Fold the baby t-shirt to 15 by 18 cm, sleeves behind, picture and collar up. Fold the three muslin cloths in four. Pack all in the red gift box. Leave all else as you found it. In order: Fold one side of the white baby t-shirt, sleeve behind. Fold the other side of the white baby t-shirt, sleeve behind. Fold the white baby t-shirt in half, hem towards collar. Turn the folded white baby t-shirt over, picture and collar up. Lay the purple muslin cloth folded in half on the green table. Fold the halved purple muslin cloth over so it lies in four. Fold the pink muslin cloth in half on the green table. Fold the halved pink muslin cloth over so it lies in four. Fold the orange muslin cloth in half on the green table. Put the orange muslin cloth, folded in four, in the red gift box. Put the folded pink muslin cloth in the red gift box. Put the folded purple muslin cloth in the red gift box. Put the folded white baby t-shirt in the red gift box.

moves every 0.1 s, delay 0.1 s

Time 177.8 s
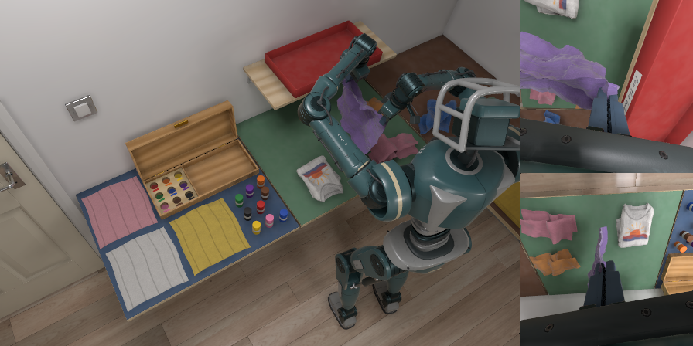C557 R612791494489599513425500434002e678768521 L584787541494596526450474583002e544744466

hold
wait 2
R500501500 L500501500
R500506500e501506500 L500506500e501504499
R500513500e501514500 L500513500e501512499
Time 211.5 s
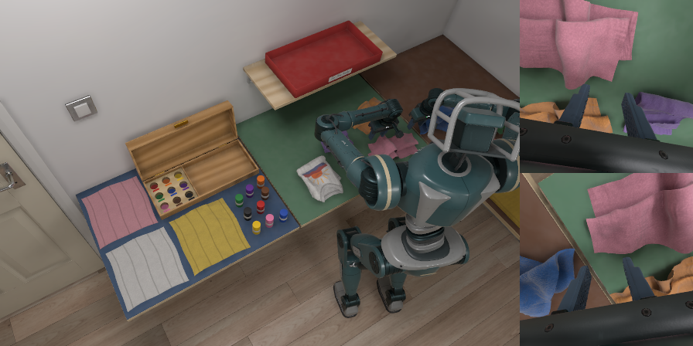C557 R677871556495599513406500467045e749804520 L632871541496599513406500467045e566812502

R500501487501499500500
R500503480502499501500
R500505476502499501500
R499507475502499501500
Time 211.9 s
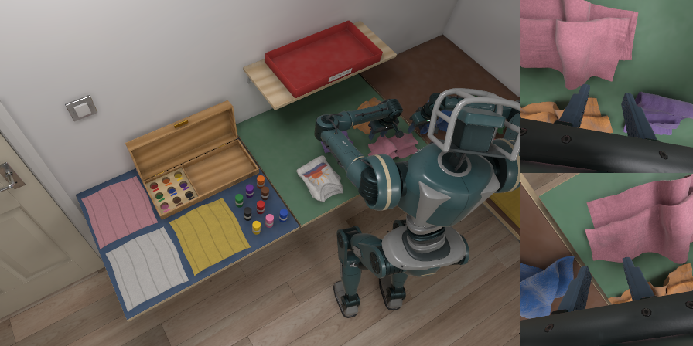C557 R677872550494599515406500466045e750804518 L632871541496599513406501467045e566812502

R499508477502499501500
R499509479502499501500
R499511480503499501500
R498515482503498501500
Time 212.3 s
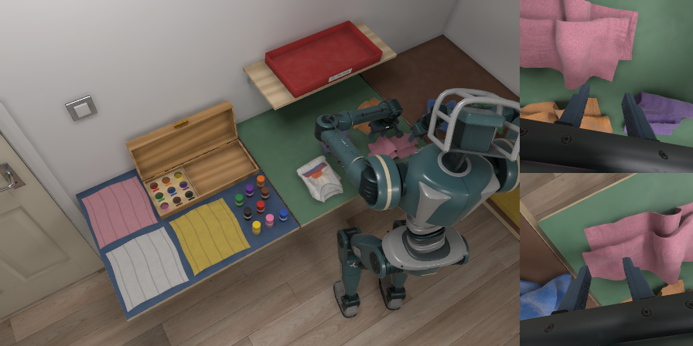C557 R676875541493598519407500464045e753807516 L632871541496599513406500467045e566812502

R498518483502498501500
R498515487502499501500e500506499
R499511491501500501500
R499505496
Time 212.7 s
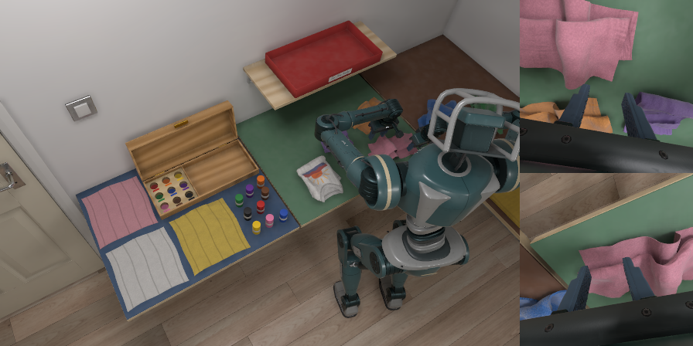C557 R675882534491597522407500463045e754810515 L632871541496599513406500467045e566812502

R500502499
hold
hold
R500503501
R500505501
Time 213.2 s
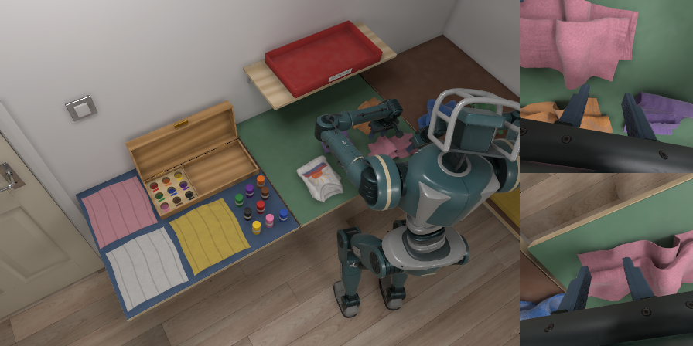C557 R675883534491597522407500463045e754811515 L632871541496599513406500467045e566812502

R501508501
R500509501
R500510501
R500510502
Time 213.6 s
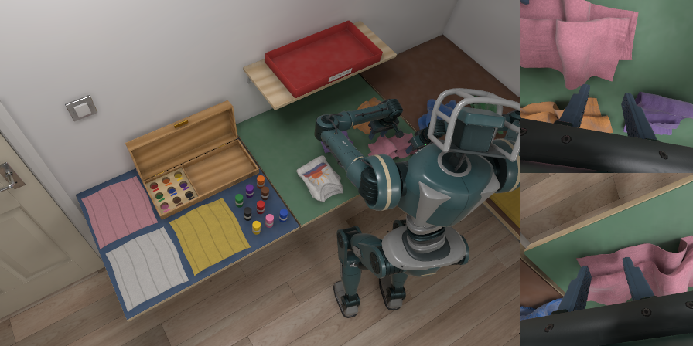C557 R675887534491597522407500463045e753812515 L632871541496599513406500467045e566812502

R500510502
R499509501
R499507500
R499505500
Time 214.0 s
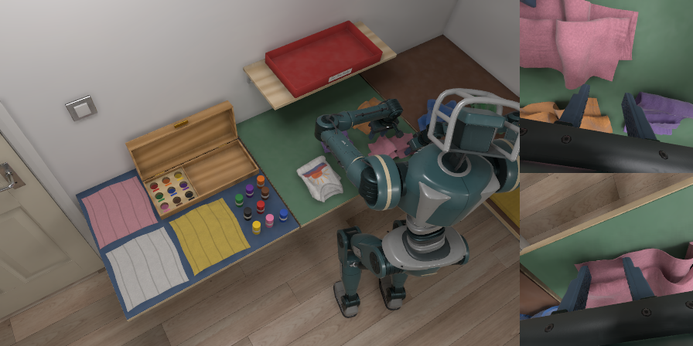C557 R675891535491597522407500463045e752814515 L632871541496599513406500467045e566812502

R500503500
R500502500500500500497
R500502500500500500509
hold
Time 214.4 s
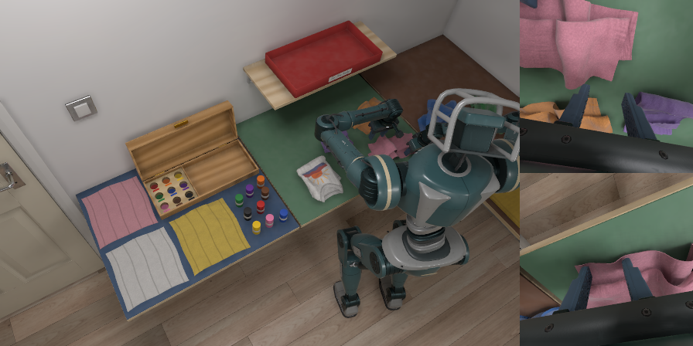C557 R675891535491597522407500463042e752815515 L632871541496599513406500467045e566812502

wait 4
R501503500
hold
hold
R500503500500500501490
R500503500500500501490
R500503499499500500490
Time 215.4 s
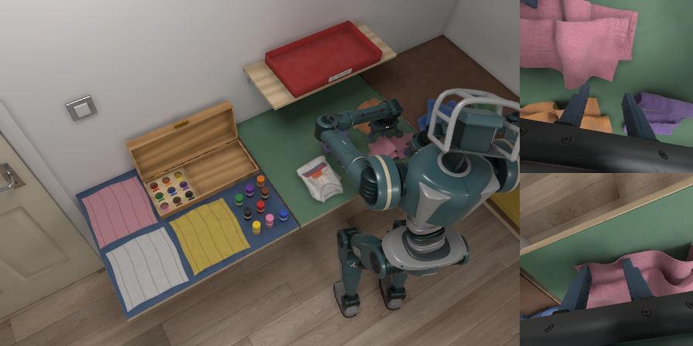C557 R675891535491597523407500463039e752815515 L632871541496599513406501467045e566812502

R500503499499500500500
R500503499
hold
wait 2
R500503499500500500490
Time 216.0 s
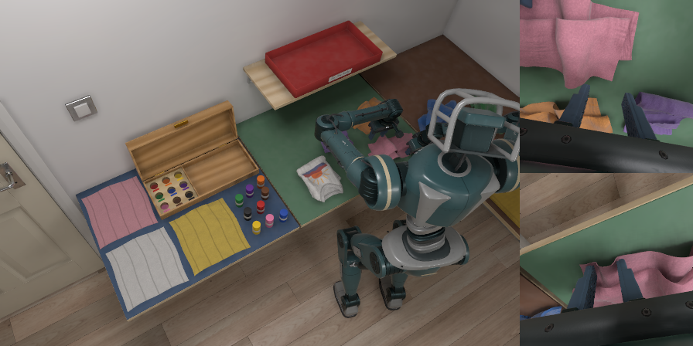C557 R675891535491597523407500463029e752815515 L632871541496599513406501467045e566812502

R500503499500500500490
R500503499499500500490
R501503499499500501494
hold
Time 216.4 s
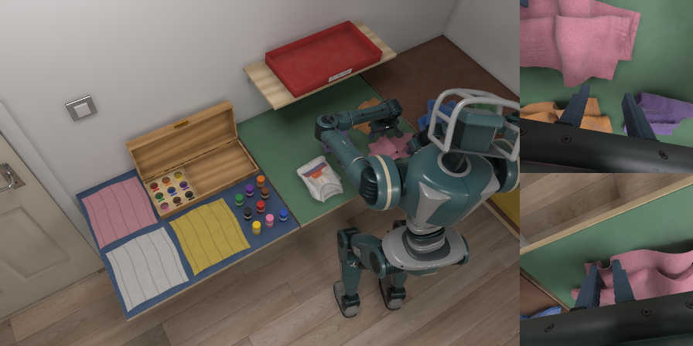C557 R675891535491597523407500463013e752815515 L632871541496599513406501467045e566812502

hold
hold
hold
R501503499499500499493
R501503499499500499493
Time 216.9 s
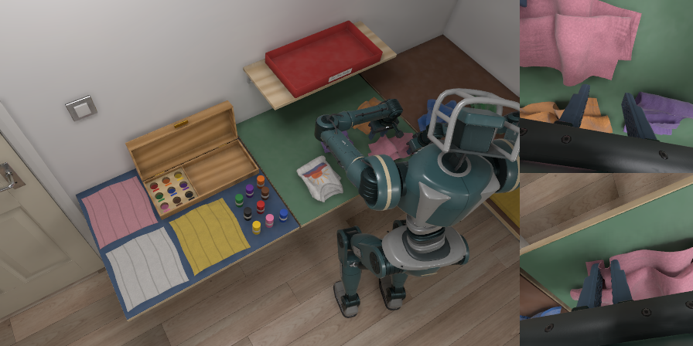C557 R675891535491597523407500463011e752815515 L632871541496599513406501467045e566812502

R500503499500500500495
R500503499500500500495
R500503499499500500495
hold
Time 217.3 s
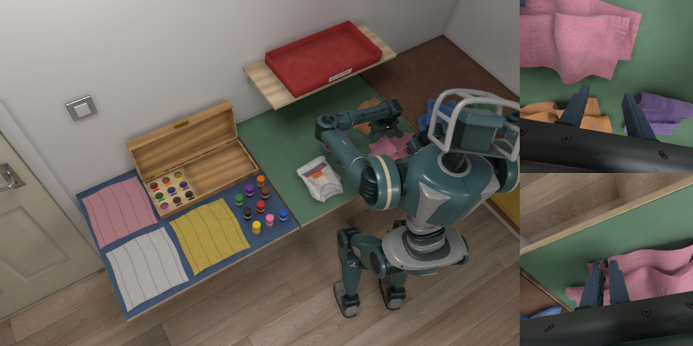C557 R675891535491597523407500463009e752815515 L632871541496599513406500467045e566812502

hold
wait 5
R501501499 L500498500
R501495499e500491500 L500493500e500492500
R500487499e499483500 L500485500e500484500
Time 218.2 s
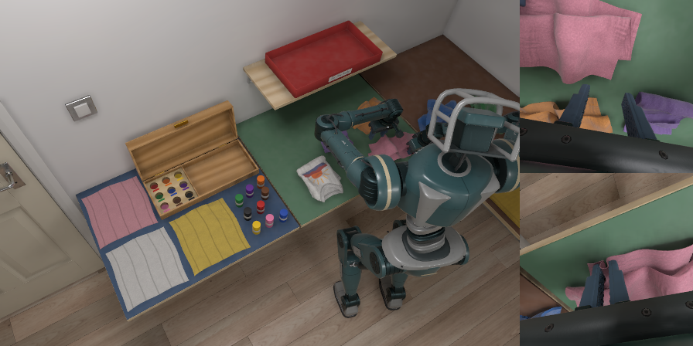C557 R675891535491597522407500463009e752815515 L632870541496599513406501467045e566812502

R499478500e499477500 L500478500e500477500
R500473499e501475500 L500474500e500475500
R500471500e502474500 L500471500e500474501
R500476500e501477500 L500475500e500477500
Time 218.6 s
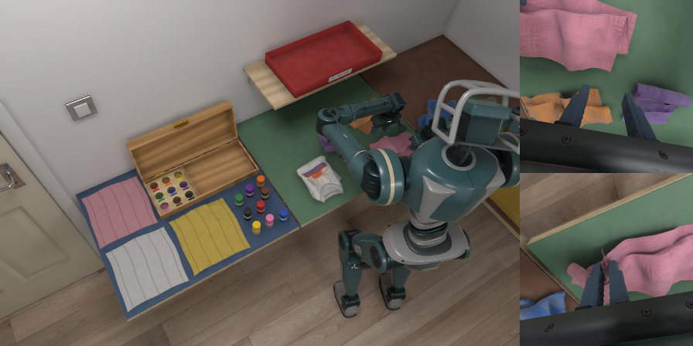C557 R675881535491597522407500463009e752806515 L632860541496599513406501467045e566803502

R500478500e500478500 L500478500e500478500
R500478500e500478500 L500479500e500479500
R500479500e500478500 L500479500e500479500
R500482500e500479500 L500482500e500480500
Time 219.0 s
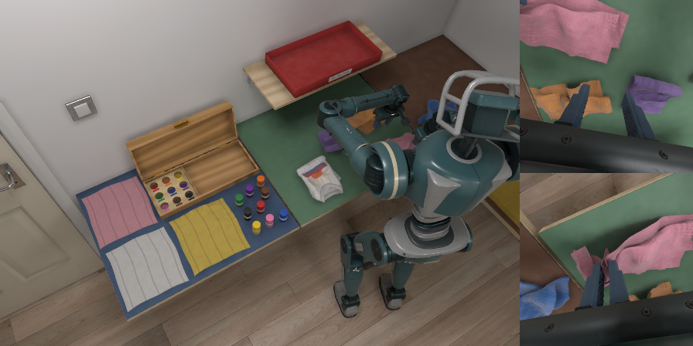C557 R675871535491597522407500463009e752796515 L632850541496599513406501467045e566793503

R500488500e499484500 L500489500e500484500
L500496500
hold
hold
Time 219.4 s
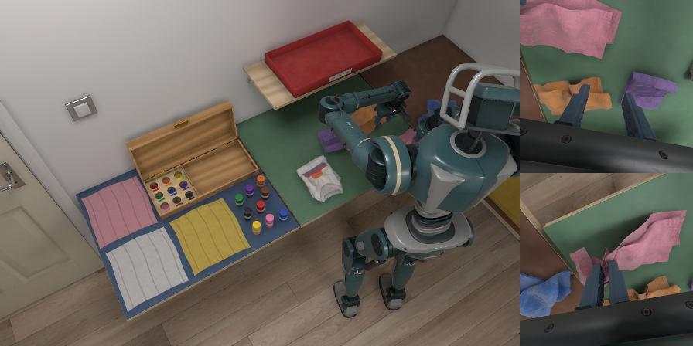C557 R675867535491597522407500463009e752790515 L632846541496599513406500467045e566787502

hold
hold
hold
hold
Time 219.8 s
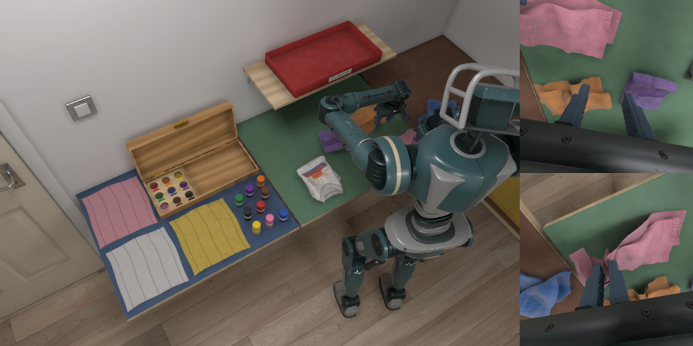C557 R675867535491597522407500463009e752790515 L632846541496599513406500467045e566787503

hold
R500493501 L498499498502501501495
R500485501501500501500 L495498497504503501500
R499477502 L493497495506505502500
R498473502501501500500 L492497494507506502500
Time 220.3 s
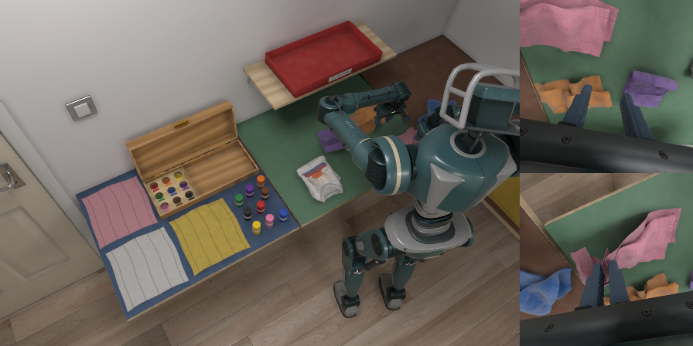C557 R675864535491597523407500463009e753789515 L631845540495599516405501469040e565786502

R498470503502502500500 L492498494508506502500
R498471503502502501500 L492498494508505502500
R497471505502502501500 L493497494508505502500
R497471505501502500500e499483504 L494497494508506502500
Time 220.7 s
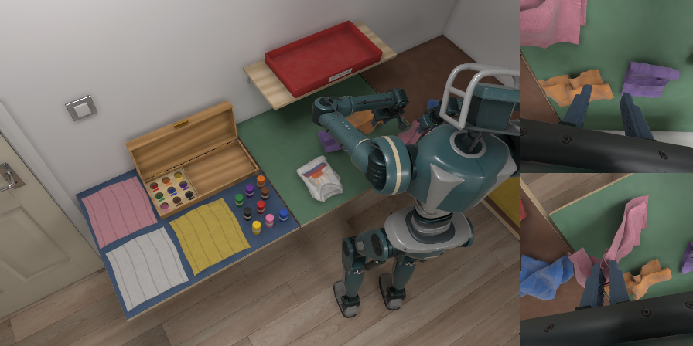C557 R674852536490596525406500465009e754784515 L628844538494596528403501477040e560785500

R496471505501503500500 L494498495508506502500
R496471505502503501500 L495498496508505502500
R497472505502503501500 L496498496508505502500
R497472506502503500500 L497498496508505501500
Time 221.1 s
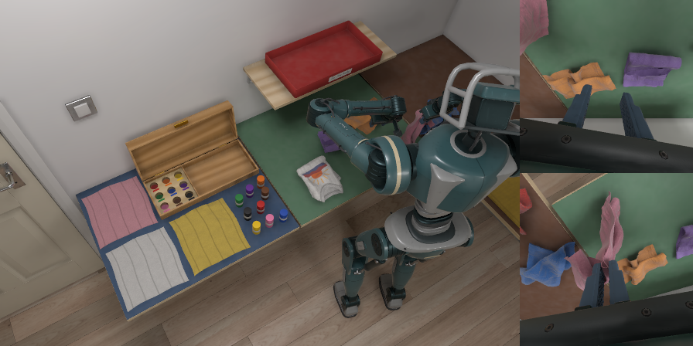C557 R673839538491596528405500468009e753778517 L625843535494592540401500485040e556785497

R495472506502503500500 L497499496508505501500
R495472507502503501500 L498499497508505501500
R495472507502504501500 L498499497508505501500
R493472507502505501500 L498499497508505501500
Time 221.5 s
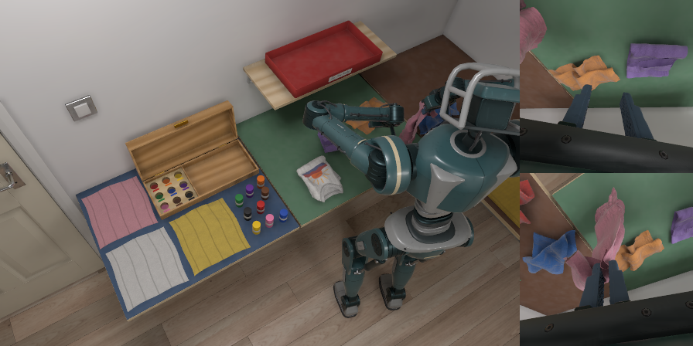C557 R671827541491595531404500473009e752773518 L624843534497586551400500493040e552785495

R491472508503505500500 L499499496508505500500
R491472508503506500500e486484507 L499499496508505500500
R491473509503506500500e488482506 L500499497508505500500
R490473509503507501500 L500499498508504500500
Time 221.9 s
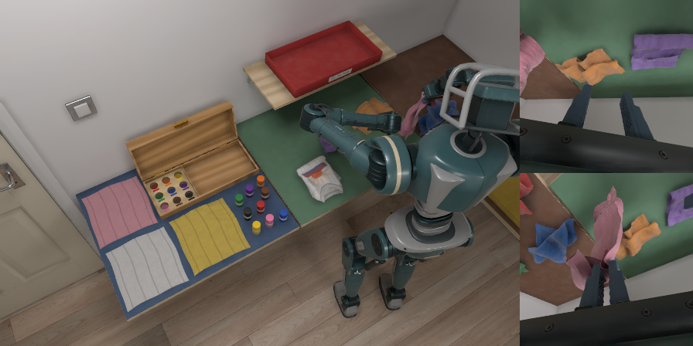C557 R668815544493593535402500481009e747767521 L623842532500579561400500500040e549786492

R490474510502507501500 L500499497509504500500e494502495
R489474510503507500500 L500499497509504500500
R489475511503507500500 L501499498509504499500
R489477511503508500500 L501499498509504499500
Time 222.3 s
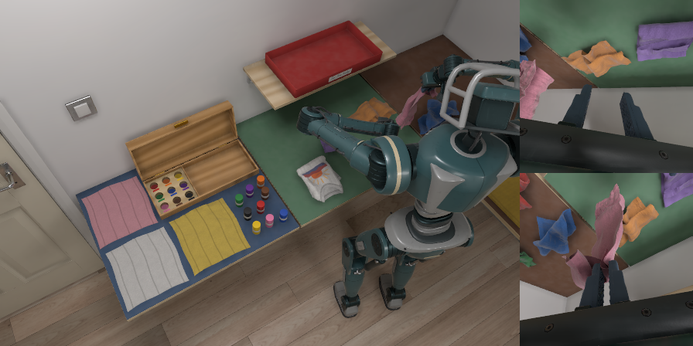C557 R664803548496592539400500491009e741761523 L623842531505570571400500507040e547787490

R488477513503508501500 L501499498510504499500
R487478514504509500500 L502498498510504499500
R486478515504510500500 L503499498510504499500
R485479516504510500500 L503498498511504499500
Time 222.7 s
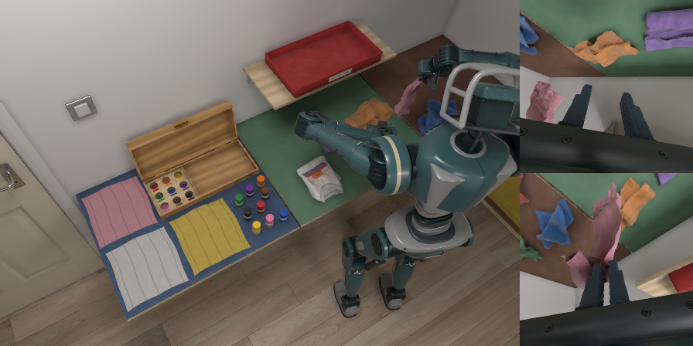C557 R659793553501590544400500503009e733755526 L624841530510560580401500513040e545791487

R484479517504510500500 L503499498511503498500e499507496
R484481517504510499500 L503499498511503498500
R487485514503509500500e478485499 L503499499509503498500
R491490509503506500500e486487498 L502499499506502499500
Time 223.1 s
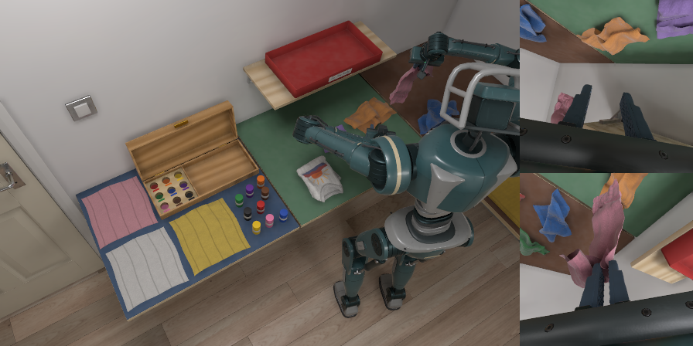C557 R652784560509588547402500518009e721750527 L625841530516546588402500518040e545794485

R496495504502503500500e494492498
hold
R500500501
hold
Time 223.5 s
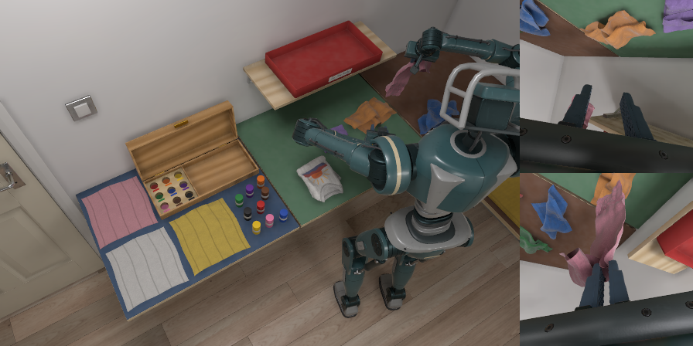C557 R650782563512586549403500524009e717746527 L626840529518541590402500519040e545796485

R500500500
hold
hold
hold
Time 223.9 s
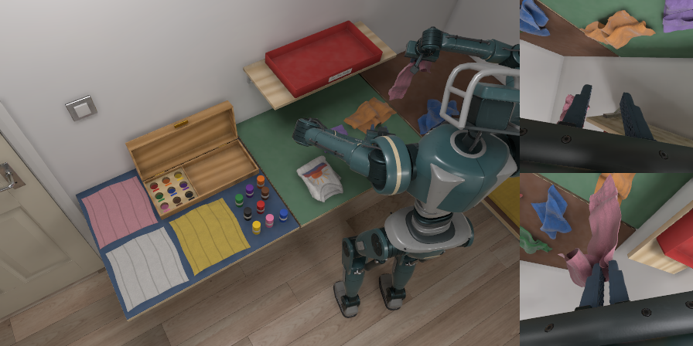C557 R650782563512586549403500524009e717746527 L626840529518541590402500519040e545795485

hold
hold
hold
hold
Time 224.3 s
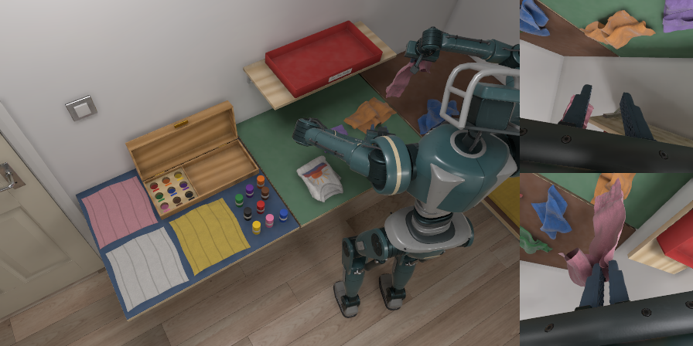C557 R650782563512586549403500524009e717746527 L626840529518541590402500519040e545795485

hold
hold
hold
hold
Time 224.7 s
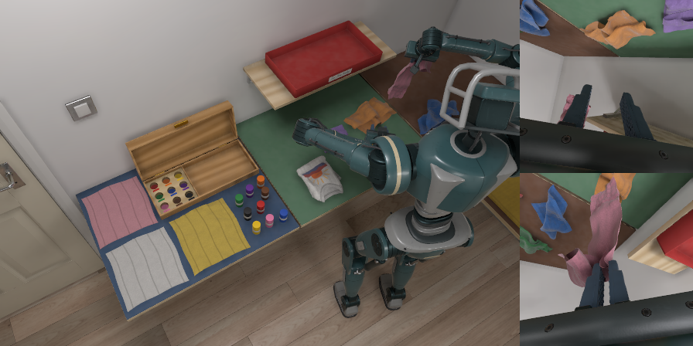C557 R650782563512586549403500524009e717746527 L626840529518541590402500519040e545795485

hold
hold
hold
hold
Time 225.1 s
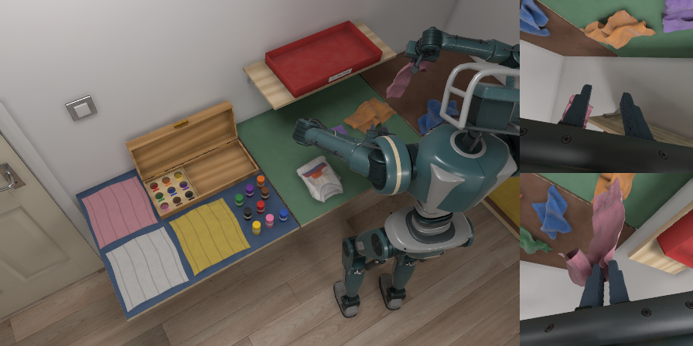C557 R650782563512586549403500524009e717746527 L626840529518541590402500519040e545795485

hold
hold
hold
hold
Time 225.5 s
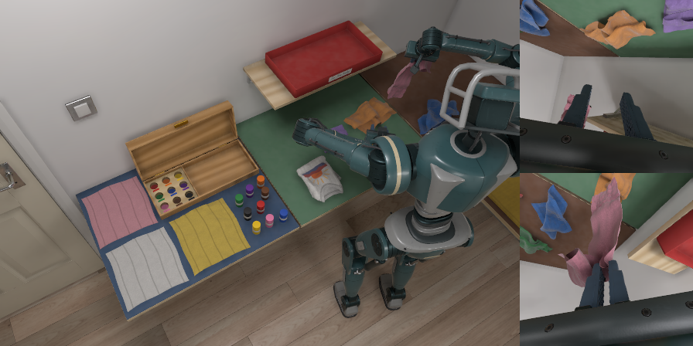C557 R650782563512586549403500524009e717746527 L626840529518541590402500519040e545795485

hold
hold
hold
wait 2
L499497503501503500500
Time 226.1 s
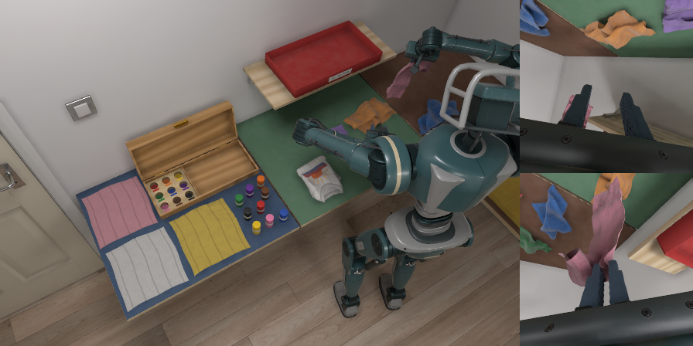C557 R650782563512586549403500524009e717746527 L626840529518541590402500519040e545795485

L498494505502506499500
L496492507503509499500
L495491508503511499500
L495490509504511499500
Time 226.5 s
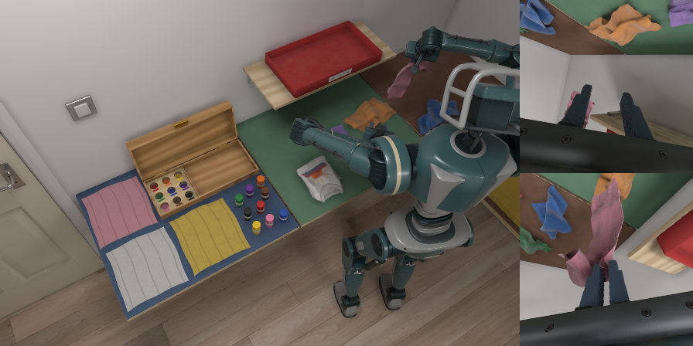C557 R650782563512586549403500524009e717746527 L625838531525538589404500527040e541792482

L496489510504512499500
L496490510503512499500e487482487
L496490510503512498500e488483487
L497491510503512498500
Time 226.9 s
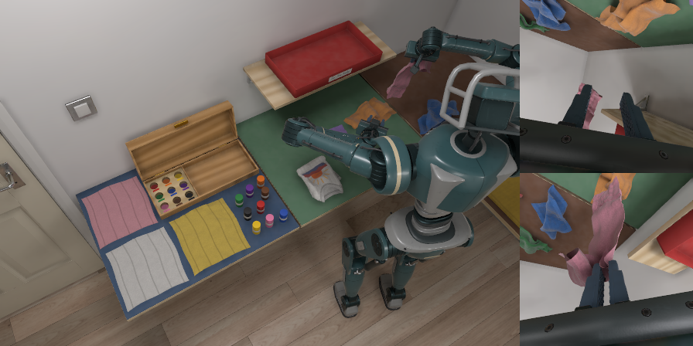C557 R650782563512586549403500524009e717746527 L623834535541533585410500543040e534784476

L497491510502512498500
L499491510502512498500
L500491511502512498500
L501492512502512498500
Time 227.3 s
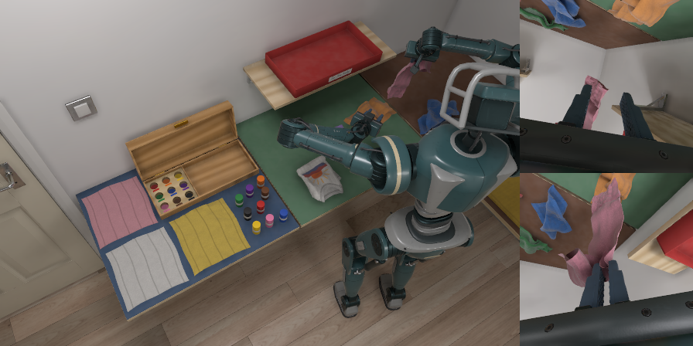C557 R650782563512586549403500524009e717746527 L622830540556529578419500558040e530780471

L502492512502512498500
L503493512502512498500
L505493512502512498500
L506494511502510498500
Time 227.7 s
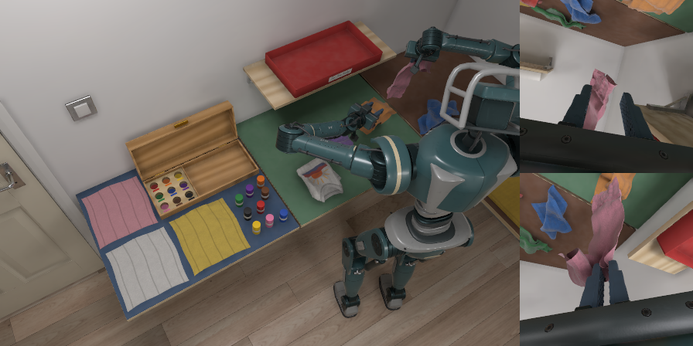C557 R650782563512586549403500524009e717746527 L623826545570525567431500572040e529784467

L503496509501507499500e509545485
L500496508501506499500e511539488
L500496508501506499500e512530494
L502495508502506499500
